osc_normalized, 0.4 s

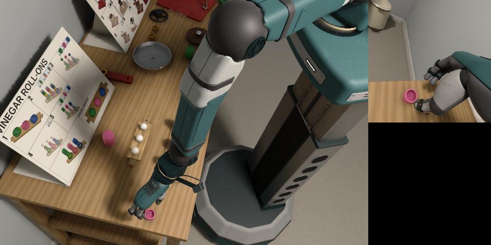R 540 223 80, 0 0 -100, 92 39 0, 43, tips 15 18 124, 24 76 125, 6 76 125. Base. Camera 577 514 987, -18 -52 -84, -97 22 8

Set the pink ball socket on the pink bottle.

[0.007, 0.007, -0.036, -0.007, 0.006, 0.000, 0.10, 0.000, 0.000, 0.000, 0.000, 0.000, 0.000, 0.000, 0.000, 0.000, 0.000, 0.000, 0.000]
